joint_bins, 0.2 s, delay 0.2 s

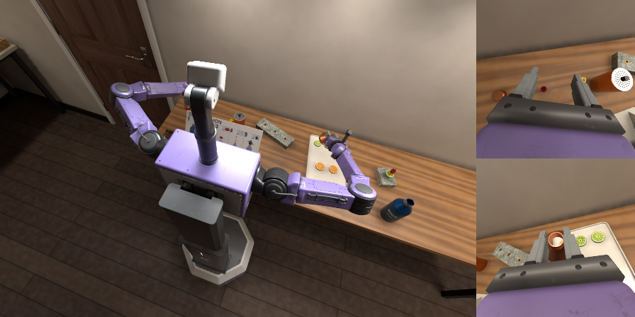R joints 149 85 4 101 116 -2 -12, 587 -462 189, 88 18 -45, 10 -98 -20, 31. L joints 109 61 51 101 63 29 26, 629 274 184, 65 -26 -72, -37 -93 0, 66. Torso joints 835. Base. Camera -336 -223 1204, 51 15 -85, 33 -94 3

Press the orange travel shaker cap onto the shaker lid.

105 129 154 132 135 131 114 57 128 130 128 127 124 131 133 189 126 128 128 128
